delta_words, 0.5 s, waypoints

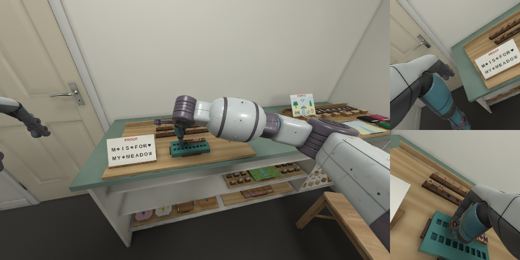R -69 386 540, -1 100 9, -11 -9 99, 5, tips 22 40 153, 24 75 155, 9 56 79. L -444 207 263, 0 100 0, 27 0 -96, 119, tips 22 14 152, 30 -130 154, 6 -130 154. Base. Head -16 31. Camera 1252, 0 52 85, 100 0 0

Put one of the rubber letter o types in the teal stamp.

R down 3 tipaway 0 close 5t500503499i500498499m500500500 L right 0 B500500500 E501500
